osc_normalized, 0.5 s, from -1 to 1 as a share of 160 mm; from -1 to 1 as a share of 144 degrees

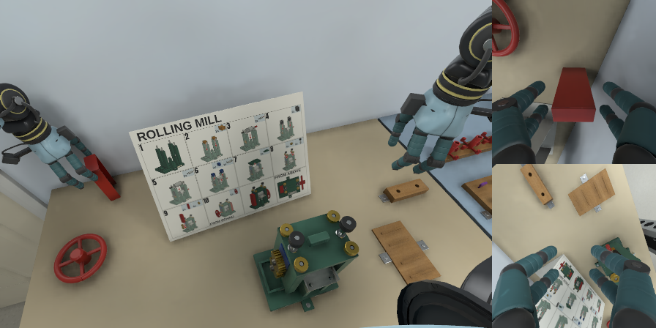R 334 -398 1130, 0 0 -100, -87 50 0, 43, tips 18 -30 131, 19 30 131, -19 30 131, -19 -30 131. L 609 276 984, 4 -17 -98, 97 25 0, 76, tips 19 46 131, 19 -46 131, -19 -46 131, -19 46 131. Base. Camera 127 -22 1480, 60 -17 -78, -28 -96 0

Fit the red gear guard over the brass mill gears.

[0.000, 0.000, 0.000, 0.000, 0.000, 0.000, 0.22, 0.000, 0.000, 0.000, 0.000, 0.000, 0.000, 0.000, 0.000, 0.000, 0.000, 0.000, 0.000, -0.004, -0.001, -0.008, 0.000, 0.000, 0.000, 0.24, 0.000, -0.107, 0.001, 0.000, 0.111, 0.001, 0.000, 0.077, 0.001, 0.000, -0.089, 0.001, 0.000, 0.000, 0.000]
